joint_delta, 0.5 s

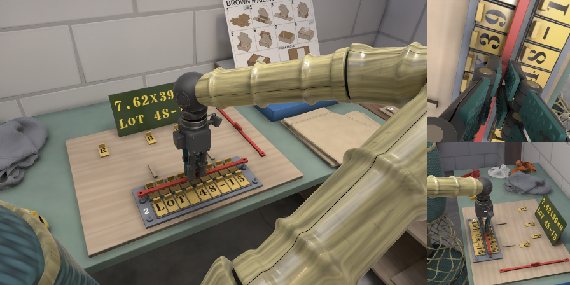R joints 130 42 54 126 -70 -69 -57, 577 -134 72, 0 0 -100, -79 -61 0, 7. Torso joints 497. Base. Camera -9 -295 632, 78 15 -61, 20 -98 2

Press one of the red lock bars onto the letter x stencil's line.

R499500497502496503500493
